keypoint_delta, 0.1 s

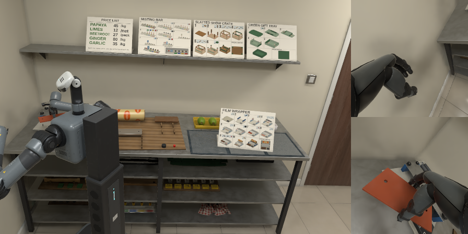R -883 979 1935, 0 100 0, -55 0 84, 84, tips 17 -4 124, 28 97 125, 6 97 125, -17 97 122. L -1028 937 1343, 1 100 -1, 89 -1 -45, 38, tips 16 -20 123, 26 -74 125, 6 -74 125, -13 -40 67. Base. Camera 1131, 2 43 90, 100 -6 0

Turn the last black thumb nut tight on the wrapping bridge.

R500499500492501512508501487t501532501i505481502m495490499r493495501 L500500500t501501500i500499500m500499499r500500499
